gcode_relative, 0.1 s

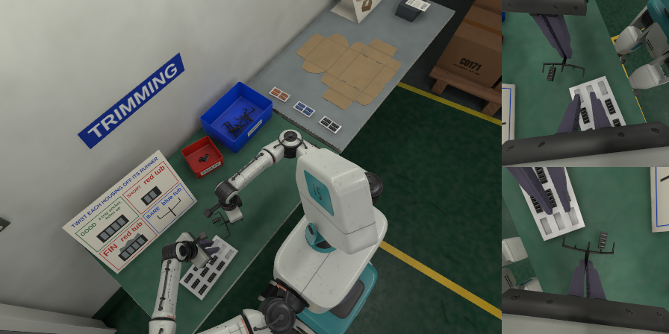R 406 47 858, 0 0 -100, 91 -41 0, 6. L 389 182 865, -7 -45 -89, -99 14 0, 23. Base. Camera 22 319 2141, 33 -34 -88, -77 -63 -4

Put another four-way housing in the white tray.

T1 G91 G1 X0.0 Y0.0 Z0.0 A0.0 B0.0 C0.0 S0.0
T2 G91 G1 X18.7 Y-12.0 Z5.8 A0.0 B0.2 C-3.6 S22.8
